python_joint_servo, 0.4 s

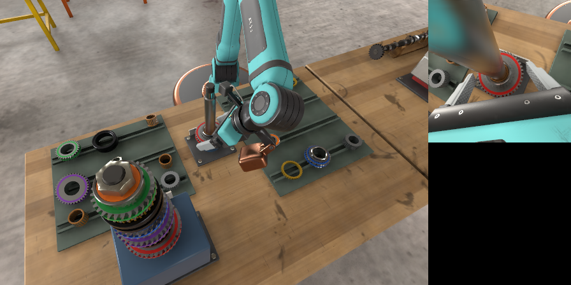R joints 16 14 92 -33 98 -53, 653 -290 59, -49 -42 -77, -64 76 0, 99. Camera 1014 -424 559, -54 21 -82, 34 94 1
arm.servo_j([0.274, 0.240, 1.607, -0.568, 1.704, -0.930])
arm.gripper.move(0.099)

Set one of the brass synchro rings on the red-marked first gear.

arm.servo_j([0.225, 0.264, 1.543, -0.542, 1.736, -0.930])
